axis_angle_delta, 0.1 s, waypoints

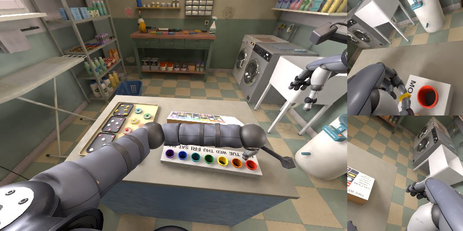R 568 -223 339, 0 0 -100, 100 0 0, 96, tips 15 -12 123, 21 106 124, 4 106 125, -13 107 122, -28 104 102. L 504 -169 65, 0 1 -100, -86 51 1, 0, tips 18 -35 106, 19 -56 107, 6 -44 65, -10 -42 58, -21 -41 52. Base. Head 20 42. Camera 129 28 553, 70 25 -67, 34 -94 0

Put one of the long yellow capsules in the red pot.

right position: 0.0 0.0 0.1
left position: -1.7 -2.6 -2.5; rotation: -0.16 -0.06 -0.98 3.0; gripper: 0.0; thumb: 0.0 -0.3 -0.2; index: 0.1 0.4 -0.2; middle: 0.0 0.0 0.0; ring: 0.0 0.0 0.0; little: 0.1 0.0 0.0
base: -0.1 0.0 0.0
head: -0.5 0.0
